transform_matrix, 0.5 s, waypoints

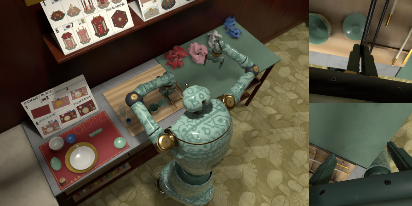R 413 -416 233, 1 0 -100, -76 -66 -1, 99. L 444 -37 124, 1 -1 -100, -2 -100 1, 6. Base. Camera -305 665 1627, 42 -33 -84, -58 -81 3
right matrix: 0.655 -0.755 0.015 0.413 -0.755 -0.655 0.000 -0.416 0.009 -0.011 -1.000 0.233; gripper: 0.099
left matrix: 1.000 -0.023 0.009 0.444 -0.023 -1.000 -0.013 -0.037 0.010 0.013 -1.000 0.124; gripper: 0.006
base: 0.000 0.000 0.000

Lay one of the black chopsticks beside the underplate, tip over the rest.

right matrix: 0.655 -0.755 0.015 0.413 -0.755 -0.655 -0.001 -0.416 0.011 -0.011 -1.000 0.233
left matrix: 0.999 -0.024 0.024 0.427 -0.024 -1.000 -0.004 0.148 0.024 0.003 -1.000 0.171; gripper: 0.000
